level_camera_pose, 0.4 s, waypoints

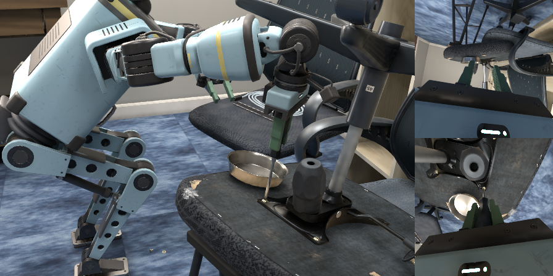R 150 419 836, -9 100 3, -50 -2 -87, 26. L 57 521 1331, 29 50 -82, 94 0 34, 40. Camera 1227, 1 44 90, 100 -1 0
R538605459491600503450498413026 L514630583529550418594500534040

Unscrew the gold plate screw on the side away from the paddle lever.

R538603459490599503448497415000
